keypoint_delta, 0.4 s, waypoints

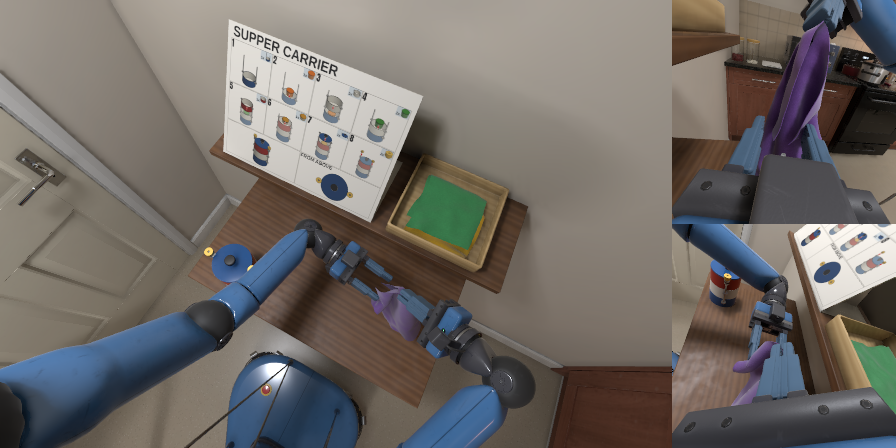R 157 674 130, -55 47 68, 38 -59 71, 2. L 122 790 177, 81 8 -59, -59 0 -81, 48. Base. Camera 1037, 2 92 40, 100 -2 0

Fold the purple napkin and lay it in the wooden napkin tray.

R500500500498502497502497503 L499499498507501512489501486 B500500500
